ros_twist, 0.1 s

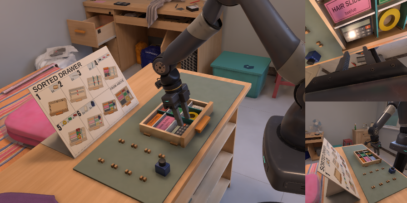R 452 -72 98, -29 9 -95, -32 -95 1, 40. Base. Camera 284 801 741, 26 -81 -53, -96 -26 -7

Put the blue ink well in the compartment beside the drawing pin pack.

twist: {linear: {x: 0.058, y: 0.285, z: -0.002}, angular: {x: -0.17, y: -0.44, z: -0.03}}
gripper: {position: 0.040}
cmd_vel: {linear: {x: 0.000, y: 0.000}, angular: {z: 0.00}}
